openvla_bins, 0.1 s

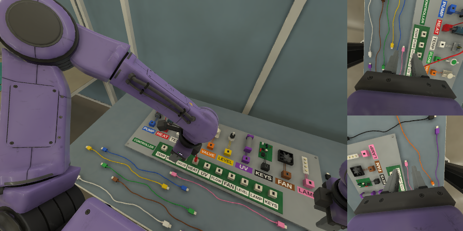R 399 269 412, 18 73 66, -44 66 -61, 36. L 8 134 549, -29 54 79, 44 -65 61, 36. Base. Camera 691, 0 -68 -73

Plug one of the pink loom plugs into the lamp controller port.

128 133 135 125 133 125 97 129 135 135 134 119 136 97 128 128 128
